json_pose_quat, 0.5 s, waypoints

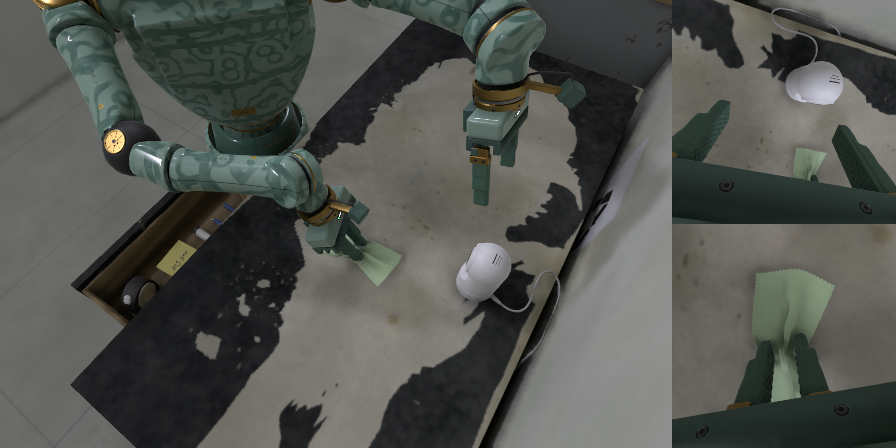R 590 190 767, 22 44 -87, 90 -44 0, 21. L 602 400 944, 37 9 -93, 68 -71 20, 99. Camera 940 111 1464, -51 6 -86, 18 98 -4
{"right": {"position": [0.590, 0.190, 0.767], "rotation": [0.133, -0.820, -0.512, -0.217], "gripper": 0.021}, "left": {"position": [0.602, 0.400, 0.944], "rotation": [0.030, 0.905, 0.380, 0.190], "gripper": 0.099}}

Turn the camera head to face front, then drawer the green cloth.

{"right": {"position": [0.592, 0.191, 0.763], "rotation": [0.129, -0.822, -0.511, -0.215], "gripper": 0.003}, "left": {"position": [0.602, 0.400, 0.943]}}
